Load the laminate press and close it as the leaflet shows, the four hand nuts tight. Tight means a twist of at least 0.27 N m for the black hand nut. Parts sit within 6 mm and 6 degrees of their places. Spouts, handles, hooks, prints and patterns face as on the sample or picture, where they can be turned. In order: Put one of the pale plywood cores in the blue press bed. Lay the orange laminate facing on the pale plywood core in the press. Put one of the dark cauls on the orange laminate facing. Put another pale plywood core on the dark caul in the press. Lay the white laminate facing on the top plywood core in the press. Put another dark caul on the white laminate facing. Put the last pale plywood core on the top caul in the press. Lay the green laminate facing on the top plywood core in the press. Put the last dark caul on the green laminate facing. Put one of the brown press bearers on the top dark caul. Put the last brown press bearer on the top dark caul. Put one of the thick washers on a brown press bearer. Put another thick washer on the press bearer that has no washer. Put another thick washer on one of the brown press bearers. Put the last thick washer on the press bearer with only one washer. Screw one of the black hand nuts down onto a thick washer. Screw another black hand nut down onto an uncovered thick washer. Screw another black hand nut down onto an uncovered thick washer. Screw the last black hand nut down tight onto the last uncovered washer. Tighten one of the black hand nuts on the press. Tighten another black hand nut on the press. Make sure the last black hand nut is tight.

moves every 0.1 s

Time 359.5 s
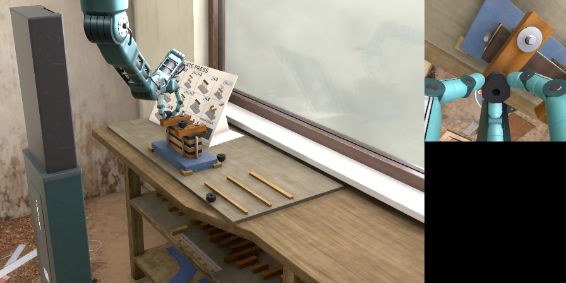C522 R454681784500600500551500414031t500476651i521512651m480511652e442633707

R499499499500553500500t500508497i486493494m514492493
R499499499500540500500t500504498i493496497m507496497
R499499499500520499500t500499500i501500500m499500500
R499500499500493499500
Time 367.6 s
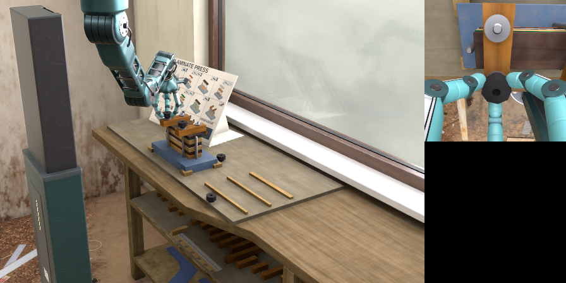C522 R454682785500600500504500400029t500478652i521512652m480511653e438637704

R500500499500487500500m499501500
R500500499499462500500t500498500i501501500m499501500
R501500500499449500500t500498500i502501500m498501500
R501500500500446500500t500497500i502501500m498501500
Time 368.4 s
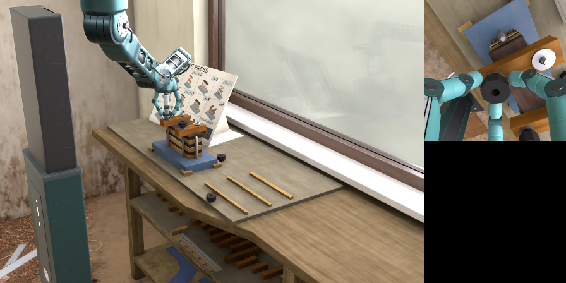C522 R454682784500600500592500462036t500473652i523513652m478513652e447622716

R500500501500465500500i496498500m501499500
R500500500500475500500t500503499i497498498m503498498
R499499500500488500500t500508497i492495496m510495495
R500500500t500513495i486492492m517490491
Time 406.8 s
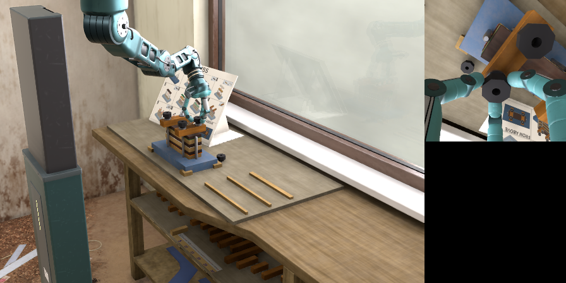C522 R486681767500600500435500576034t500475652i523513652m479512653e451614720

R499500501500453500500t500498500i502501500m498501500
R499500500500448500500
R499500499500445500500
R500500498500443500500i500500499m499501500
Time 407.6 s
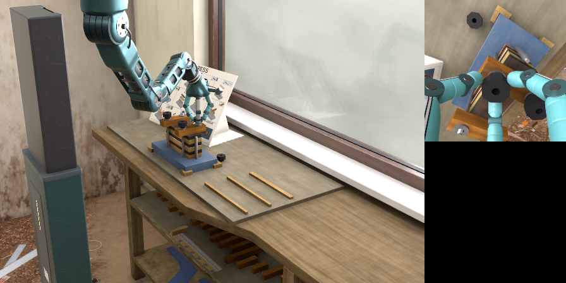C522 R485681767500600500418500443034t500473652i523513653m480512653e445639699

Rt500506498i494496497m507496496
Rt500511496i488493494m513493493
Rt500512495i485491492m516491491
Rt500508497i487493494m513492493
Rt500506498i490494496m511494495
R501500498
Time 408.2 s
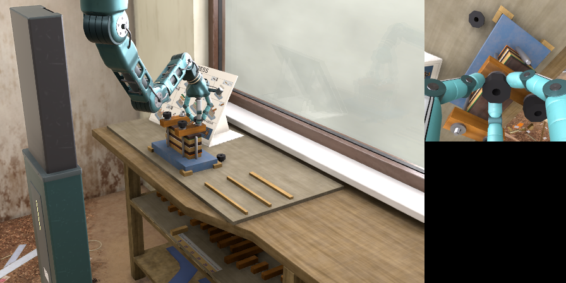C522 R485681767500600500419500442031t500476651i522512651m481511652e445639698

hold
R501500498m512494495
Rt500508497i488493495m513493494
Rt500510497i486493494m515492493
R501500498500504500500t500510496i486492493m516491492
R500500498500523500500
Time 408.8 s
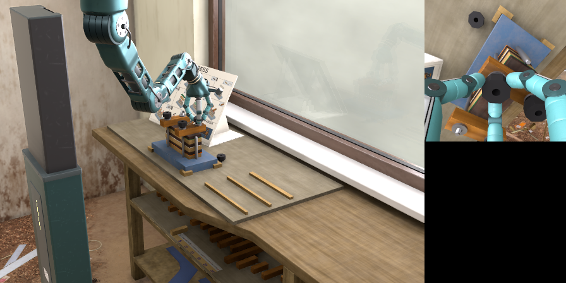C522 R486681767500600501415500447030t500477651i521512651m481511652e445639698

R500500498499543501500
R500500498499554501500
R500500499499557500500
R500500499499556500500
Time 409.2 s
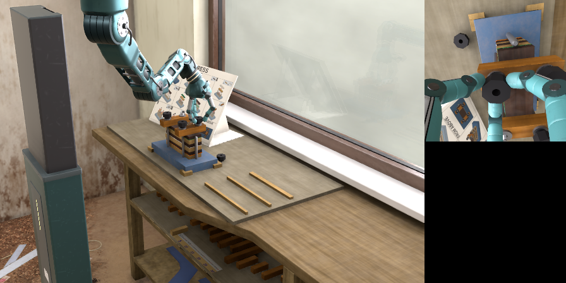C522 R486681767500600500402500521030t500477651i521512651m481511652e445632707

R500500499499556500500
R500500499499553500500
R500500500500550500500i487494495m515492493
R500500499500536500500t500504499i494497498m507496498
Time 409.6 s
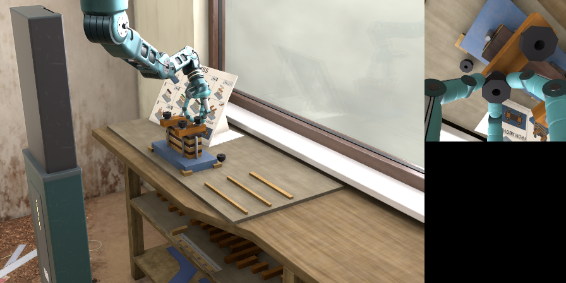C522 R486681767500600500442500582030t500477651i521512652m481511652e450616719

R500500499500517500500t500499500i499500500m499500500
R500500500500491501500i501500500
R500500500500468501500t500498500i501501500m499501500
R500500500500454500500
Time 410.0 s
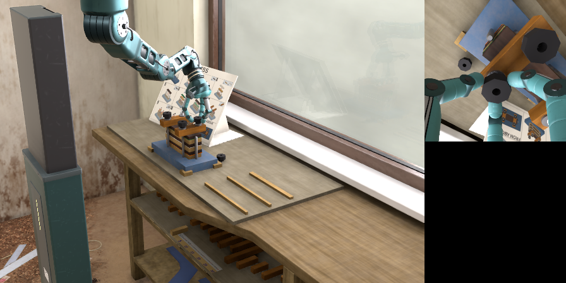C522 R486681767499600500432499573034t500475651i523513652m479512652e450618718

R500500499500448499500
R500500499500445499500i500500499m500500499
R500500499500443500500
R500500499500443500500t500502501i497498501m504498500
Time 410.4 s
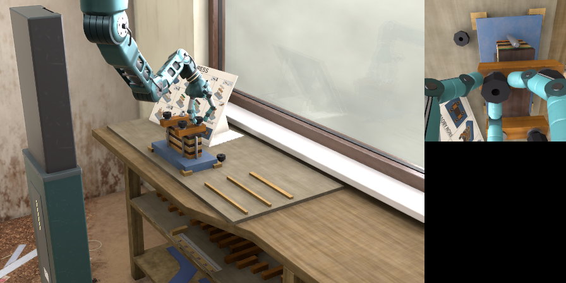C522 R486681767499600500400499492035t500474652i523513651m478513652e445633706

R501500499501444500500t500503501i498499501m499500500
R501500499501453499500t500503501
R501500499501474499500t500501500i499500500m501499500
R500501499500502500500t500504498i495497498m508495497
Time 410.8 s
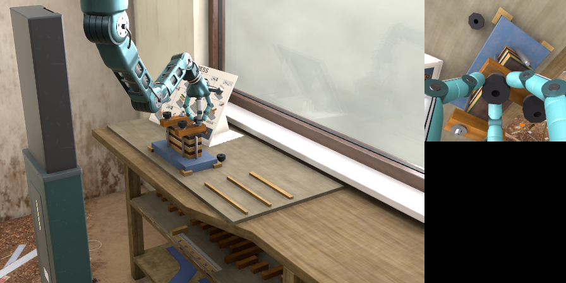C522 R486681767500600500418501443034t500476653i522512652m477513653e445639698

R499501500500530501500t500507497i491495496m512493496
R499501500500548501500t500505498i493496497m510494496
R500500500500554500500t500506498i493496497m511494496
R500500501499555500500t500507497i492495496m512493495
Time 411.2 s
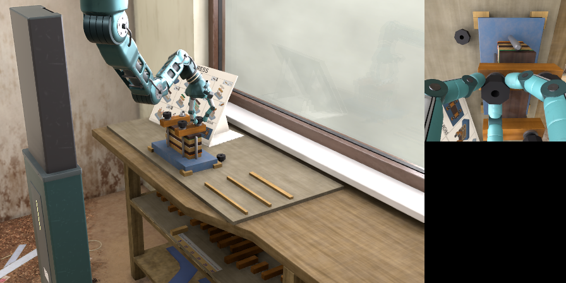C522 R486681766500600501400500507030t500477652i520511652m479512652e445634705

R500500501499556500500t500509496i490494495m514492494
R501500501500555500500t500510496i488493495m515491493
R501500501500552500500t500511495i487492494m517490492
R501500501499546501500t500509496i489494495m513492494
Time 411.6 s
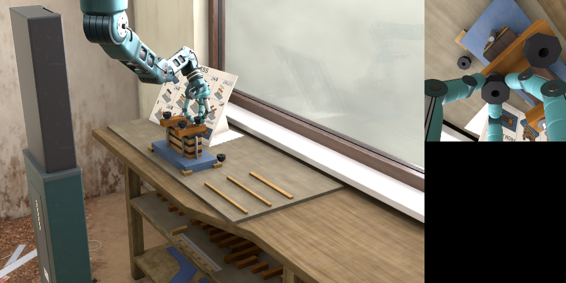C522 R485681766500600501434500575030t500477652i520511651m479512652e449620717

R502499501499530501500t500503499i496498499m504497499
R502499501500510500500t500499500i501500500m499500500
R502500501501485500500t500498500i501501500m499501500
R501500501501465500500t500498500i501501500m498501500
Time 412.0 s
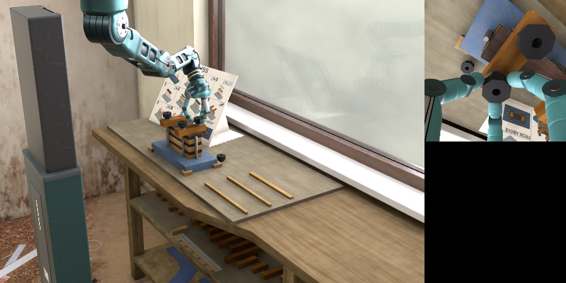C522 R486681767500600501435499576034t500475652i522513652m478512652e451615720

R500500500500453500500t500498500i501501499m497502500
R500500499500447500500
R500501499500445500500
R500500499500444499500
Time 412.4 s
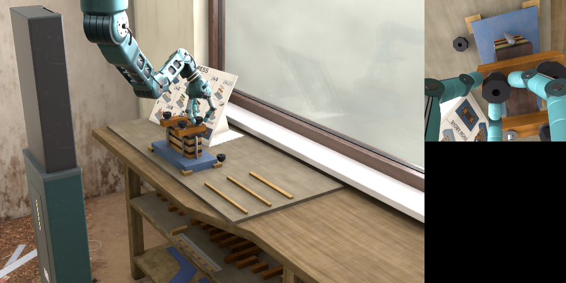C522 R486681767499600500400499510038t500473652i523513651m476514653e446630709

R500500499500443499500t500504500i502501501m505497500
R500500499500443500500m505497500
R501500499500457500500t500504500
R501500499501480500500t500501500i500500501m501499499
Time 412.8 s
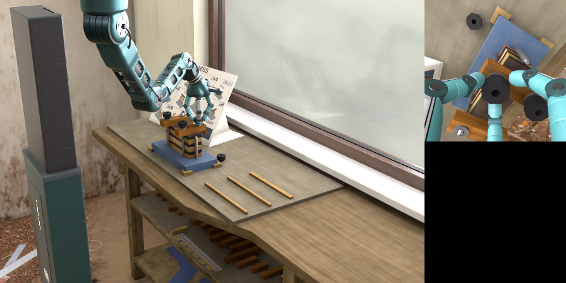C522 R486681767500600500417500444035t500476653i525514652m478513653e445639699

R500501499500508500500t500505498i493496498m508495496
R499501499500534500500t500509496i487492495m515492493
R500500500500550500500t500512494i484491492m518490491
R500500500500555500500t500512495i488493494
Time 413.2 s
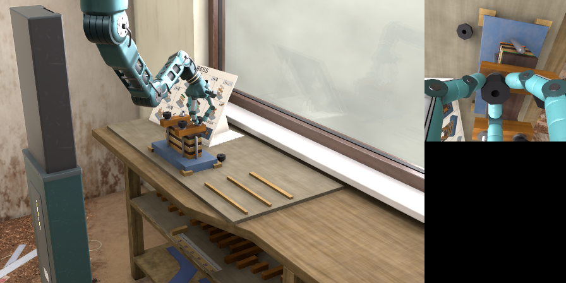C522 R486681766500600501400500491030t500478652i520512651m479512652e444636703

R500499500499556500500
R500499500499555500500
R501499501500554500500
R501499501500551500500
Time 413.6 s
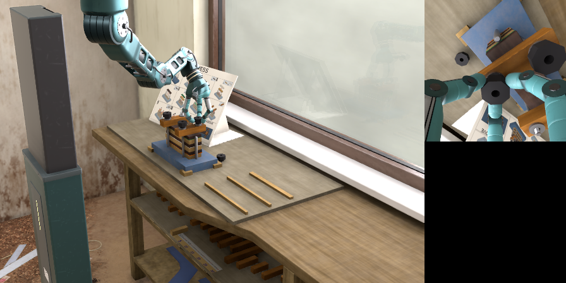C522 R485681766500600500424500565030t500478652i520512651m480512652e448623715

R501499501500544500500t500507497i492496497m511494495
R501499500500526500500t500502499i498499499m503498499
R502499500500505501500t500499500i501500500m499500500
R501499501501480501500t500498500m499501500
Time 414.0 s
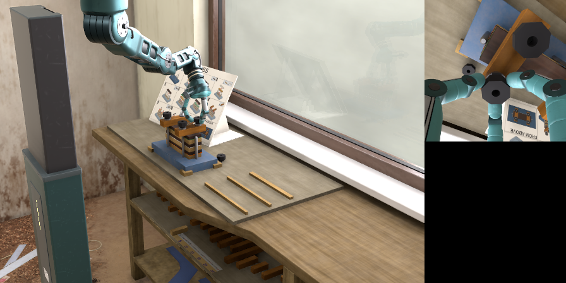C522 R486681766500600499444500583033t500476652i522513652m478512652e452612721

R501500501501462500500t500498500i501501500m498501500
R500500500501452500500
R500500500500447500500t500499500
R500501499500444499500i500500499
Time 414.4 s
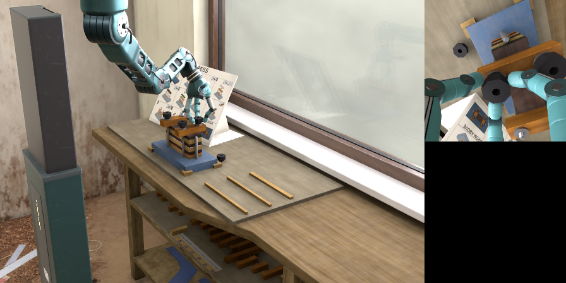C522 R486681767499600500403499526036t500475652i523514652m477513652e447627711

R500501499500443499500i502501500m501500500
R500500499500443500500t500504500i502501501m504498500
R500500499501444500500
R501500499501460499500i502501501m499500500
